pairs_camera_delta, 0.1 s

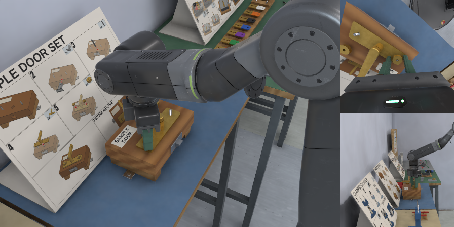R -53 57 817, 0 73 68, 19 67 -72, 33. Base. Camera 688, 0 -74 -68

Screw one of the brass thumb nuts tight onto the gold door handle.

position x=+0 y=+0 z=-1 rotation rx=-0.1 ry=-20.9 rz=-19.3 | base forward=+0 left=+0 turn_left=+0.0
